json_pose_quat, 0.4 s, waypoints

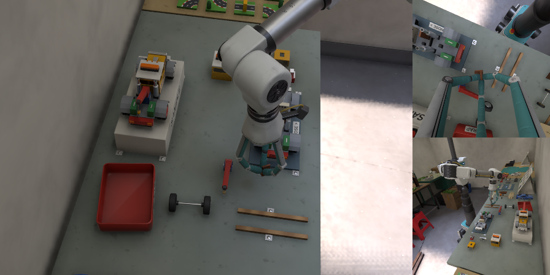R 478 -93 92, -9 -8 -99, -13 99 -7, 2, tips 0 -7 200, 8 4 198, -5 4 198. Camera 372 553 1016, 22 -58 -79, -92 -39 3
{"arm": {"position": [0.478, -0.093, 0.092], "rotation": [0.048, 0.066, -0.996, 0.037], "gripper": 0.002, "thumb": [0.000, -0.007, 0.200], "index": [0.008, 0.004, 0.198], "middle": [-0.005, 0.004, 0.198]}}

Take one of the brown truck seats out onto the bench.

{"arm": {"position": [0.476, -0.087, 0.027], "rotation": [0.054, 0.103, -0.992, 0.042], "gripper": 0.000, "thumb": [0.001, 0.001, 0.196], "index": [0.000, -0.004, 0.195], "middle": [-0.003, 0.002, 0.198]}}
